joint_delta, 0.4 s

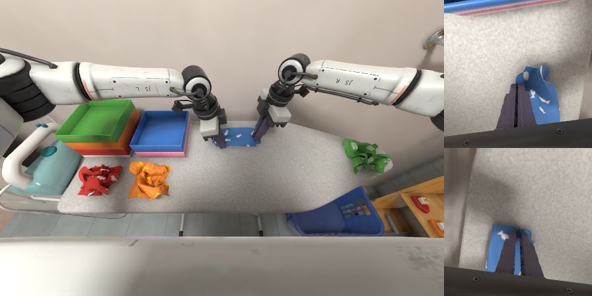R joints 88 35 -96 87 -84 75 -50, 506 -133 898, -3 18 -98, -98 -18 -1, 9. L joints 91 21 -102 92 -87 64 -20, 471 -1 896, 4 -24 -97, 100 0 4, 2. Torso joints 383. Base. Head 0 55. Camera 141 0 1341, 58 0 -82, 0 -100 0

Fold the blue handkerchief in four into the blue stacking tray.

R495497495495496499498495 L498498499494501500497498 B500500500 E500500
